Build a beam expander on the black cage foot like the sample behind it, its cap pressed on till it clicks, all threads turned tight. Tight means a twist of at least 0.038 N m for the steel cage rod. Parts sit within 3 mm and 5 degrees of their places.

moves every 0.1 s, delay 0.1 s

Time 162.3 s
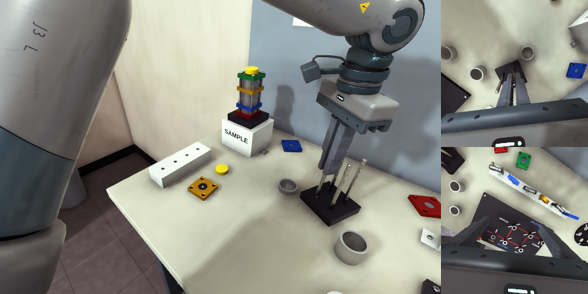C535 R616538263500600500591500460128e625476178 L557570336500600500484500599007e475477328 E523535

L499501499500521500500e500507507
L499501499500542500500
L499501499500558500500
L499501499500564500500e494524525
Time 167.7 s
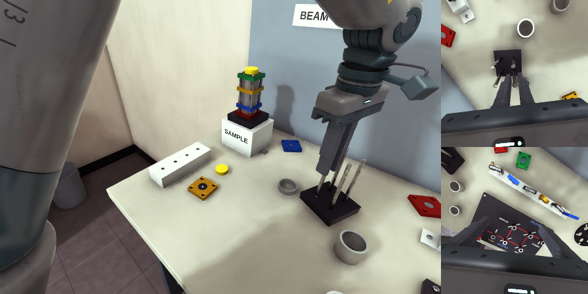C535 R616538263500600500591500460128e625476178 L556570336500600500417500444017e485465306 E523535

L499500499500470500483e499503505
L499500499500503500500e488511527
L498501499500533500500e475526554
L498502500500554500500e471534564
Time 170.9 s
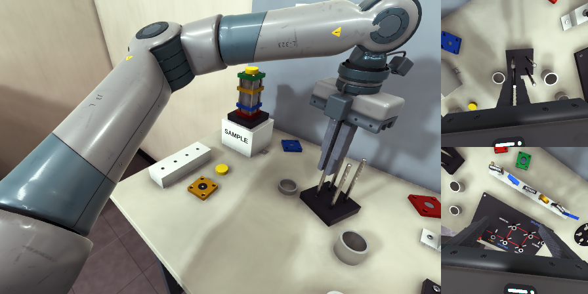C535 R616538263500600500591500460128e625476178 L557570336500600500541500409007e475518354 E523535

hold
hold
hold
L499501499500480499510
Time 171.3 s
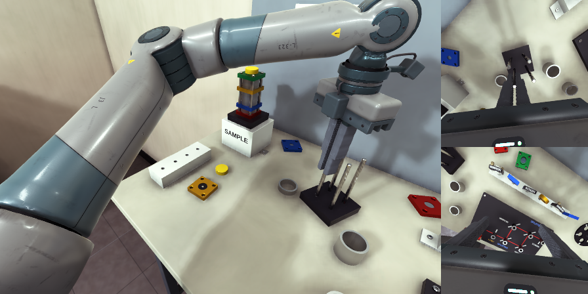C535 R616538263500600500591500460128e625476178 L557570336500600500528500404007e475519355 E523535

L499501499500458499500e497489497
L499499499500441499500
L498497499500434500500
L499497499500432500500
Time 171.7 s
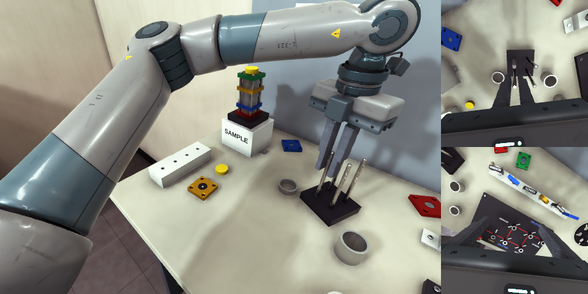C535 R616537263500600500591500460128e625476178 L557571336500600500559500419017e474516354 E523535

L499498499500432500500e497481493
L499499500500432500500
L499499499500432499500
L499498499500432499500e497480491
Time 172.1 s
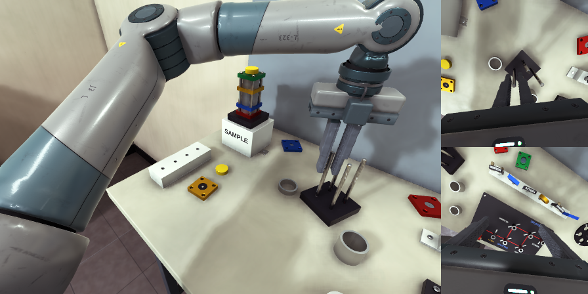C535 R616538263500600500591500460128e625476178 L557570336500600500599500484017e474510352 E523535

L499499499500432499500
L499499500500432499500
L498499500499432500500e499479489
L498499500499432500500
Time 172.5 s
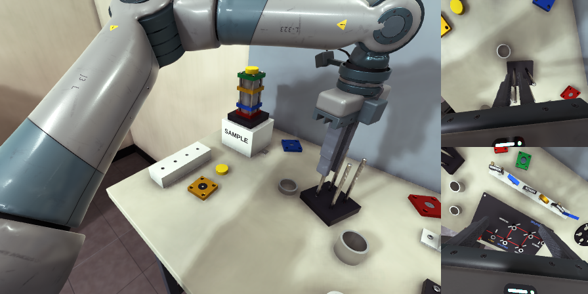C535 R616537263500600500591500460128e625476178 L557570335500600501582500557017e473503349 E523535

L499498499500431499500
L499499499500431499500
L499499499500432499500e501477485
L498499500500432500500
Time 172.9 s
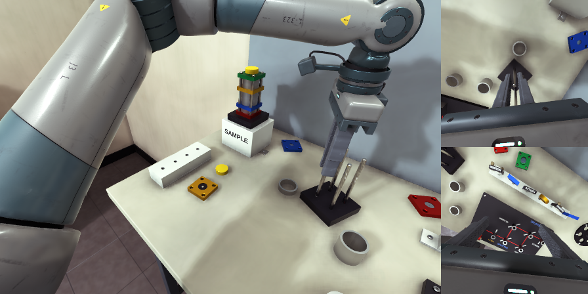C535 R616538263500600500591500460128e625476178 L557570335500600500518500598017e472496345 E523535

L499499500500432500500
L499499500500432500500
L499499499500432499500e505476479
L498499499500432499500
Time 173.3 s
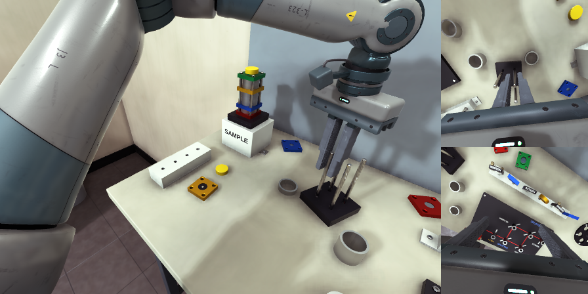C535 R616538263500600500591500460128e625476178 L557570336500600500444500583017e473489339 E523535

L498498500500432499500
L498499500500432500500
L499499500500432500500e512477472
L499499500500432500500
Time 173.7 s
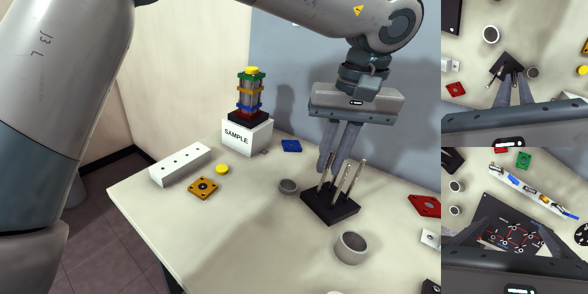C535 R616538263500600500591500460128e625476178 L557570336500600500402500520017e474480331 E523535

L499499499500432500500
L499498499500432500500
L499499499500435500500
L499499500500453499500
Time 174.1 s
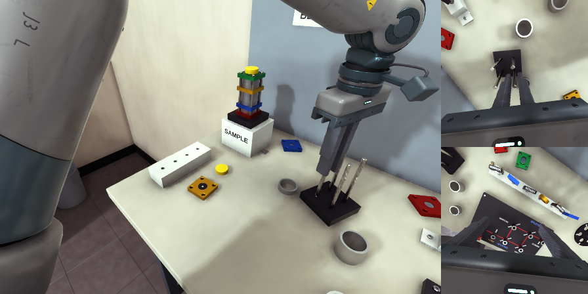C535 R616537263500600500591500460128e625476178 L557570335500600500416500446017e478473321 E523535

L499499500500478499483e504497495
L498500500500512500500e492513521
L498501500500540500500
L498501500500558500500
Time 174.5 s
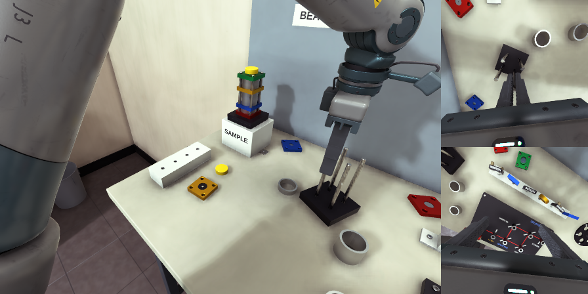C535 R616538263500600500591500460128e625476179 L557570336500600500439500420007e479471318 E523535

L499502500500565500500
L499502500500568500500
L499502500500569499500
L499502500500569499500
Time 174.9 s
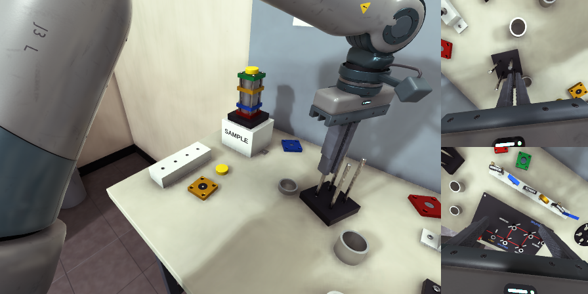C535 R616537263500600500591500460128e625476178 L557570336500600500403500476007e475479329 E523535

L499502500500569499500
L500502500500569499500
L500502499500569499500
L500502499500569499500e498526520
